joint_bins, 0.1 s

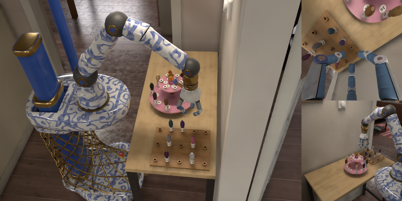R joints 0 29 -11 95 7 56 -34, 541 -68 975, 1 0 -100, 93 36 1, 35, tips 0 -26 146, 22 13 147, -22 13 147. Torso joints 540. Base. Camera 601 -1028 2070, -16 67 -73, 99 15 -9

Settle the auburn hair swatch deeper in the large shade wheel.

118 124 128 133 126 126 144 63 128 128 128 128 128 128 128 128 128 128 128 128 128
